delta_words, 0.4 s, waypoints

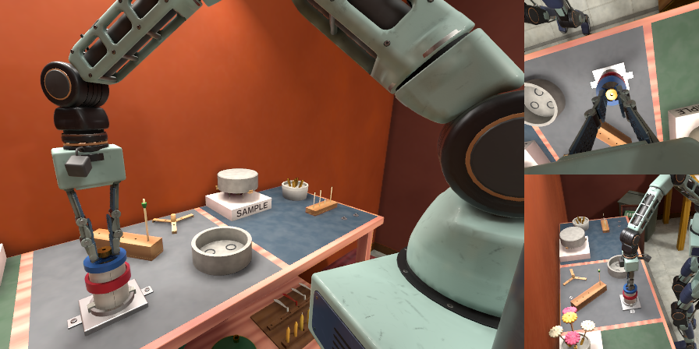R -296 250 422, 0 100 -1, -76 -1 -65, 22. Base. Camera 389, 0 26 97, 100 -1 0

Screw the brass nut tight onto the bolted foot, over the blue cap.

R away 1 cw 49 tipright 1 close 10
